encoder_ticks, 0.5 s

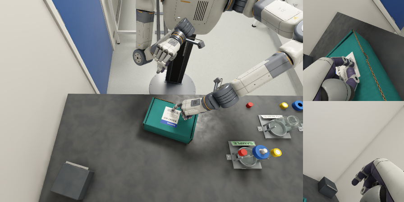R joints 23 3 -56 138 -64 -105 30, 446 -97 1070, 65 -34 -68, 66 -19 73, 29, tips 14 17 124, 15 77 125, 6 44 74, -10 40 66, -22 39 60. L joints 105 29 -127 92 -46 30 117, 561 54 914, 18 1 -98, 5 100 2, 0, tips 33 -78 94, 31 -113 120, 5 -40 64, -10 -38 59, -22 -37 55. Torso joints 689. Base. Camera 892 -65 1638, -46 -7 -89, -18 98 1
2312,2083,1405,3621,1320,851,2395,29,14,17,124,15,77,125,6,44,74,-10,40,66,-22,39,60,3248,2377,605,3092,1529,2392,3376,0,33,-78,94,31,-113,120,5,-40,64,-10,-38,59,-22,-37,55,689,0,0,2048

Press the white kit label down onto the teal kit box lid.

2312,2082,1406,3622,1320,850,2393,29,15,17,124,15,77,125,6,44,74,-10,40,65,-21,39,59,3253,2373,600,3094,1526,2398,3378,0,32,-78,95,29,-100,124,5,-40,64,-10,-38,59,-22,-37,55,689,0,0,2048
